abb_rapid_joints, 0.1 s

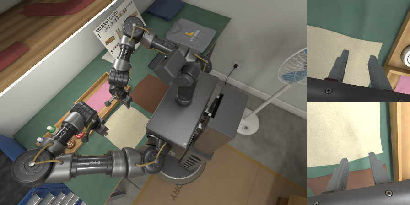R joints 116 -7 -100 110 -69 19 124, 390 44 81, 0 0 -100, 100 -10 0, 37. L joints 122 38 -113 135 -71 15 90, 408 245 82, 0 0 -100, 100 -9 0, 37. Torso joints 591. Base. Camera -4 322 958, 25 -38 -89, -87 -49 -4
T_ROB_R: MoveAbsJ [116.1,-6.9,-100.2,110.2,-68.8,19.1,123.9], vmax, fine, tool0;
T_ROB_R: g_MoveTo 36.6;
T_ROB_L: MoveAbsJ [122.0,38.0,-112.9,135.4,-70.5,15.1,90.0], vmax, fine, tool0;
T_ROB_L: g_MoveTo 36.6;
Set_torso [590.6];
Set_base [0.0,0.0,0.0];

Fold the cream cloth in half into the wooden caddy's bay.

T_ROB_R: MoveAbsJ [116.3,-7.0,-99.9,110.7,-68.9,19.0,124.5], vmax, fine, tool0;
T_ROB_L: MoveAbsJ [122.3,38.1,-112.8,136.1,-70.5,15.0,90.6], vmax, fine, tool0;
Set_base [-6.1,0.0,0.0];
